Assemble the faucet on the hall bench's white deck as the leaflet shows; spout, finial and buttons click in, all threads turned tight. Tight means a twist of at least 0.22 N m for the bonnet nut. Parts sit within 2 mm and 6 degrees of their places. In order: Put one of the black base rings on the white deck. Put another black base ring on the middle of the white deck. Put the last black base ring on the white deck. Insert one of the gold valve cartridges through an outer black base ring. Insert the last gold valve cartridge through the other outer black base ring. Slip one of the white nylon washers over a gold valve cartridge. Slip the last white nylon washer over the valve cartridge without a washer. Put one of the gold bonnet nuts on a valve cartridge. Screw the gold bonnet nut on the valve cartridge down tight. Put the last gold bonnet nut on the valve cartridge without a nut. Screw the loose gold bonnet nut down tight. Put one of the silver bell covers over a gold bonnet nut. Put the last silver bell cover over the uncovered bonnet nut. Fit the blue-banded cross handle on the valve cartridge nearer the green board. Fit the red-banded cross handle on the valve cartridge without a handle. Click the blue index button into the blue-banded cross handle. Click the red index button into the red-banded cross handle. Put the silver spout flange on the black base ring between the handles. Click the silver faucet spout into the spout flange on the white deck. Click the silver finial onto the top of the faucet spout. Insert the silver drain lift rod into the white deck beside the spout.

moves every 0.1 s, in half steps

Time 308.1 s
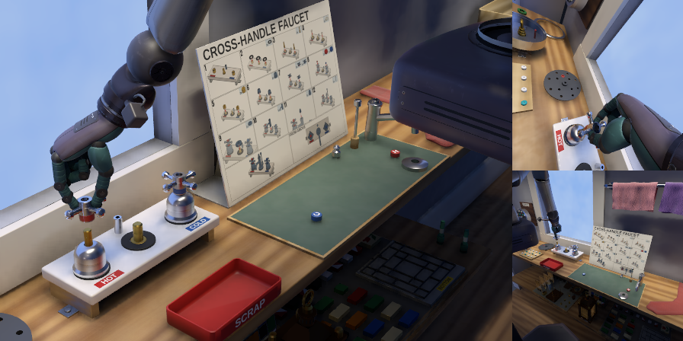C528 R440642492501600501401501488007t515531624i516562626m507544563r490543556l478542551e508513498

R500512498
hold
hold
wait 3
R504498501
Re501498496
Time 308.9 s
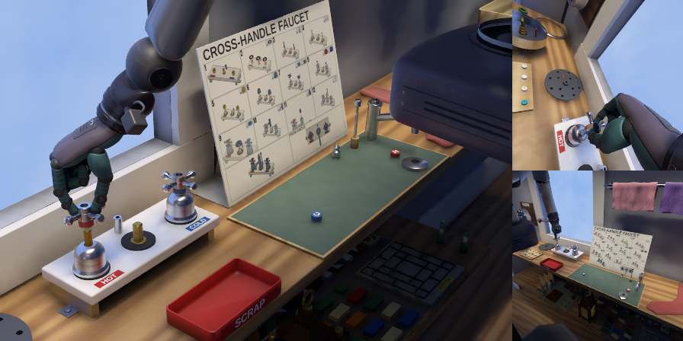C528 R440644491501600501401501488007t515531624i516562626m507544563r490543556l478542551e507514498

hold
hold
hold
hold
R504502501502500500500
R504506499506502503500
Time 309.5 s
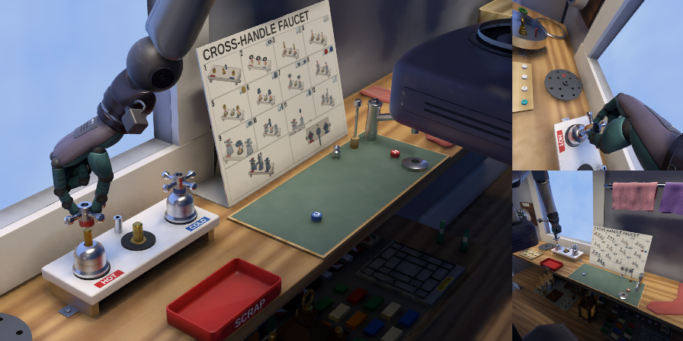C528 R440644491501600501401501488007t515531624i516562626m507544563r490543556l478542551e507514497

R505508497505502505500
R503510496
R502512500
R502514502502500500500
R502514500
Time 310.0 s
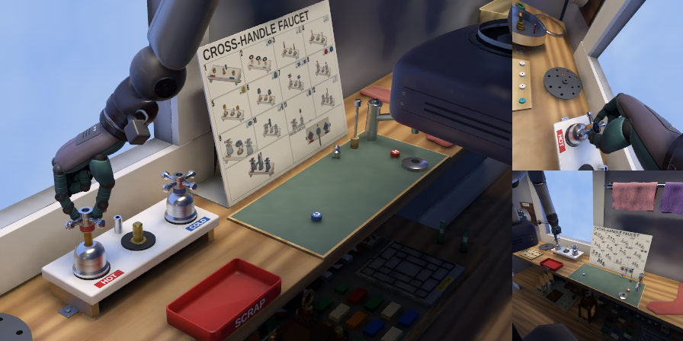C528 R440646491499600504401500489007t515531624i516562626m507544563r490543556l478542551e505516491

R502514498
R502514500
R502514500
R502514500
R502514500
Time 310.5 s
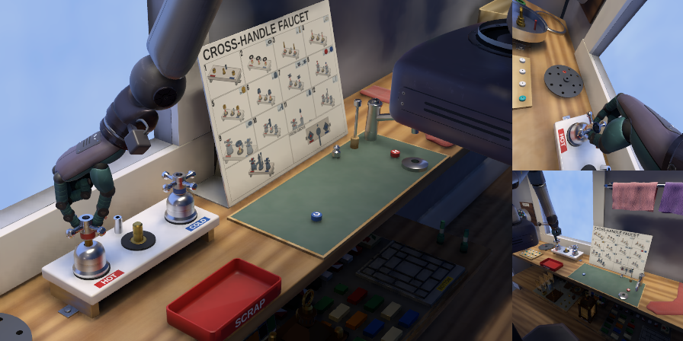C528 R440649491499600504401500489007t515531624i516562626m507544563r490543556l478542551e504518489

R502514500
R504514501
R504510501
R502506500
hold
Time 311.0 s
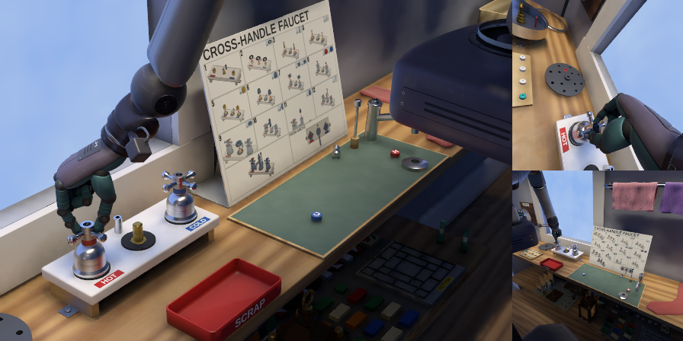C528 R440652491499600504401500489007t516531624i516562626m507544563r490543556l478542551e503520489

R502502500
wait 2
Rt501510497i501490497
Rt500502500i500498500
Rt500498500i500502500
R502502500t500496500i500504500
Rt500493500i500507500m500500502r500499501l500499501
Rt500493500i500507500m500498504r500499502l500500503
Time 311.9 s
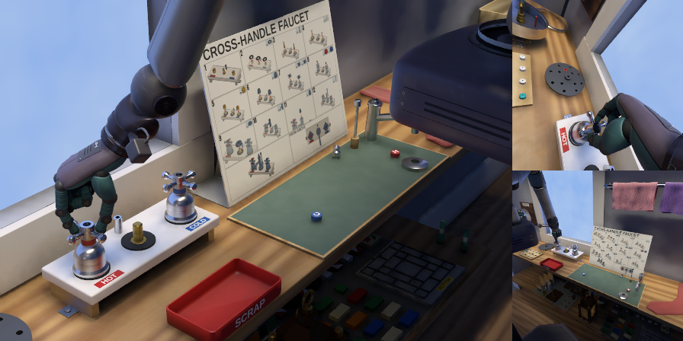C528 R440652491499600504401500489014t515527624i515567626m507544563r490543556l478542551e503521489

Rt500496500i500504500m499498507r500499505l500499504
Rt500499500m499499507r500499504l501497504
Rm499501506r500499507l501498505
Rm500500502l500500503
Rm500500502r500499504l500500503
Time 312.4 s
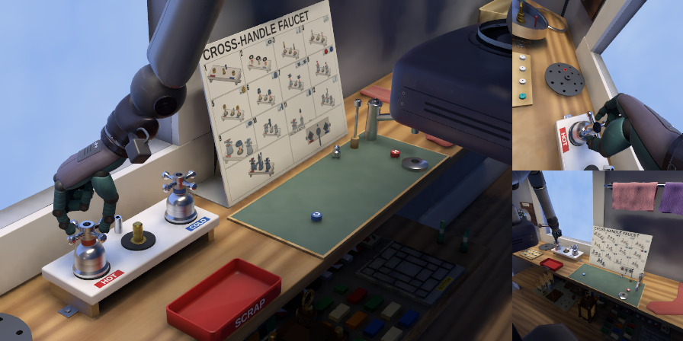C528 R440652491499600504401500489019t515523625i515571626m506543572r490541564l478539558e503521489

R502496500m500501502r500500502
R502492500m500501502
R502486500r500500501l501500501
R504478501
R510470504500502500500
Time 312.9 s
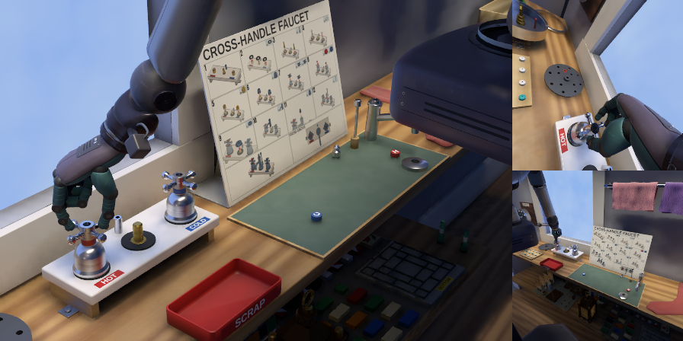C528 R440650491499600504401499489019t515523625i515571626m506543574r490540566l479539559e504519489

R522466512500504500500
R542472527498508500500
R566484541498510500500e514466500
R588502556498512500500e510478504
R600516562500514500500e505490507
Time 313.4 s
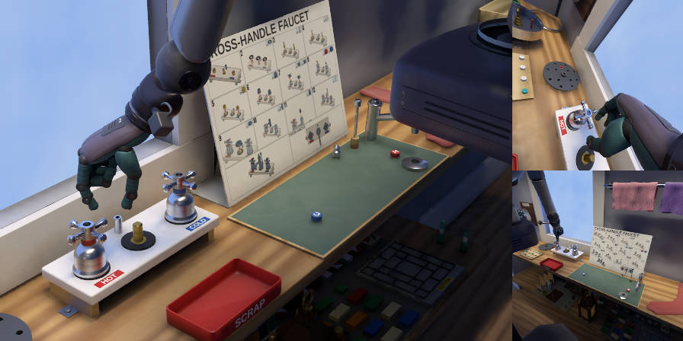C528 R450645498499600503400499494019t515523625i515571626m506543574r490540566l479539560e507511490

R607528567500516500500e503504523
R607532567498516500500e499514530
R609536568498514500500
R607538567498514500500
R607538567500514500500
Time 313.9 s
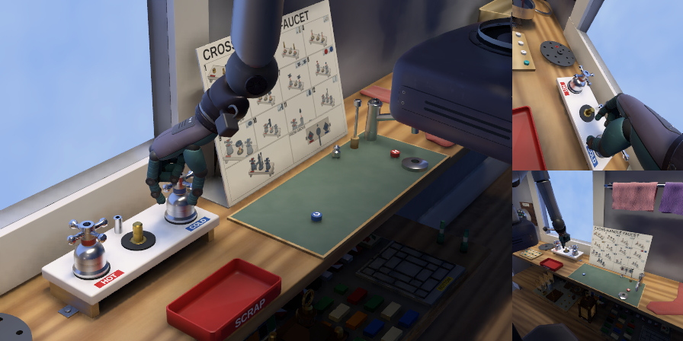C528 R474652512499600503400499506019t515523625i515571626m506543574r490540566l479539560e506515497

R607538565498516500500
R607538567498516500500
R607538567498516500500e504546563
R607538565500514500500
R605538565500514500500
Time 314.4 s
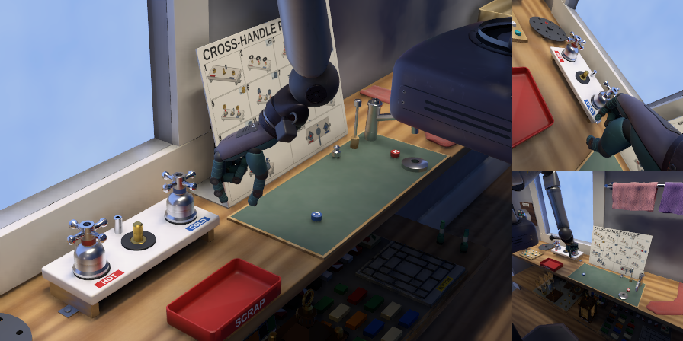C528 R495659526500600501401500517019t515523625i515571626m506543574r490540566l479539560e507524510

R607538565500514500500
R605538565498516500500
R602536563498514500500
R592534559498514500500e532550566
R581532551500514500500
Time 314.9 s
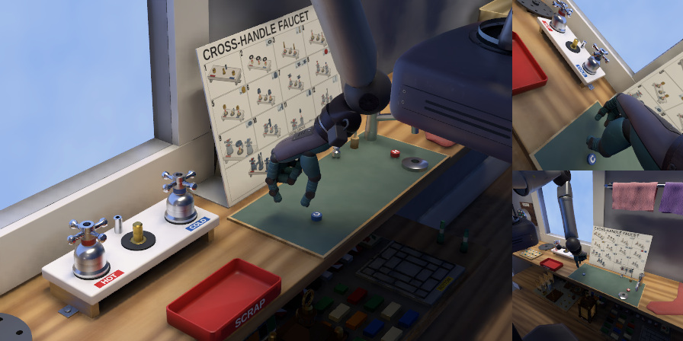C528 R518667540500600501404500528019t515523625i515571626m506543574r490540566l479539560e514536528

R565530539500514500500
R546528528500512500500
R530524517500510500500
R515520508
R508514503500502500500
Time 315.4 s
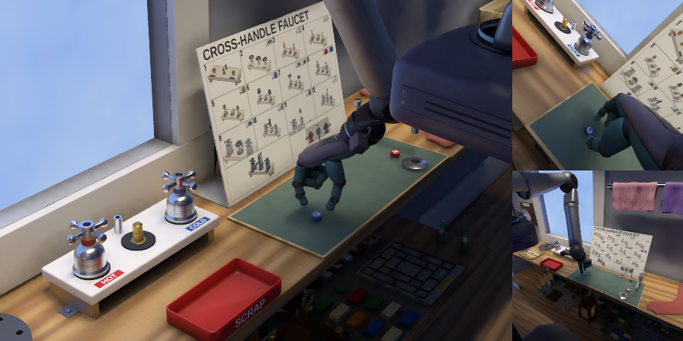C528 R530673547500600500407500537019t515523625i515571626m506543574r490540566l479539560e518544535

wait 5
R500502498
hold
hold
hold
R500510500t500501500i500498500
R500518500
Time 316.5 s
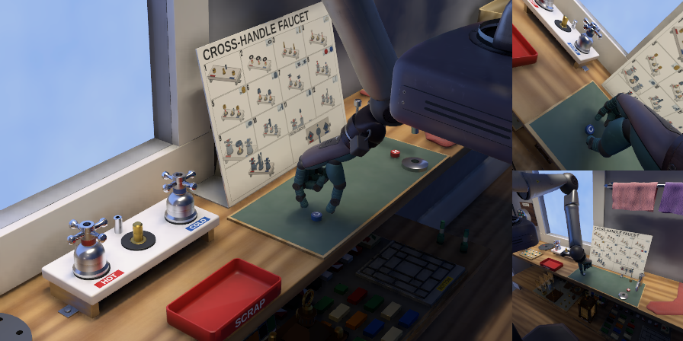C528 R530674547500600500407500537019t515523625i515571626m506543574r490540566l479539560e518545535

R500526500
R500526500
R500522500
R502514498
R502508500
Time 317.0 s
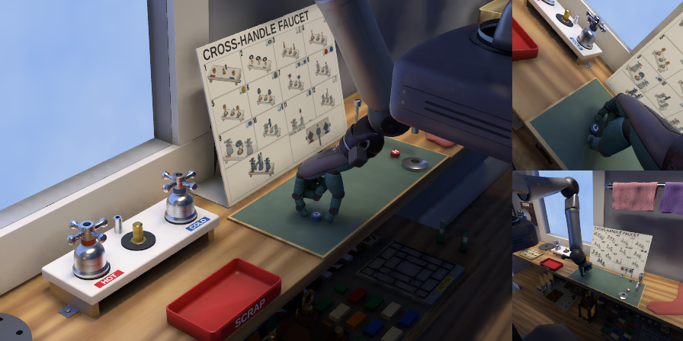C528 R530679547500600500407500537018t515524625i515569626m506543574r490540566l479539560e519550536

hold
hold
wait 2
Rt500505500i500494500
hold
Rt500505500i500493500
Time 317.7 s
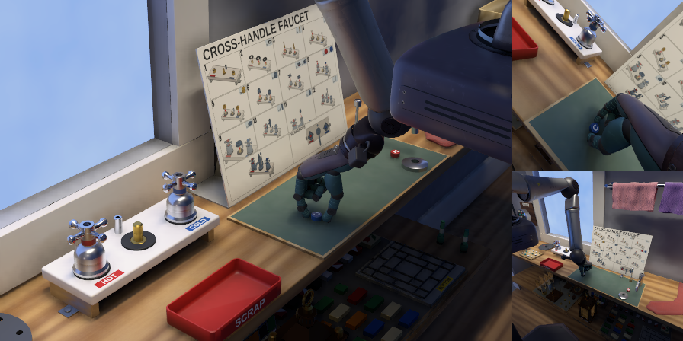C528 R529679547500600500407500537012t515527625i515566626m506543574r490540566l479539560e519550536

Rt499505500i500493500
Ri500493500
Rt500504500i501492499
Rt501503499i501493498
R502504498t501508497i502490496m500500498r500500498l500500498
